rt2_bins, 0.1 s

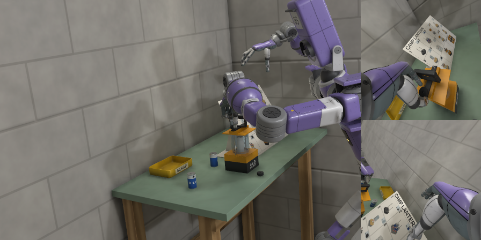R 321 -382 391, 34 0 -94, 94 0 34, 96, tips 15 -12 123, 21 106 124, 4 106 125, -13 107 122. L 467 -82 204, 0 0 -100, -21 98 0, 19, tips 15 -23 124, 16 -70 125, 6 -43 74, -10 -40 66. Base. Camera 593 1596 643, 5 -97 -23, -99 -3 -11

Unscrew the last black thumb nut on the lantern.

0 128 128 128 128 128 128 0 128 128 128 128 128 128 128 128 128 128 128 128 128 128 128 128 128 131 220 128 123 128 128 133 128 128 128 128 127 128 129 128 128 128
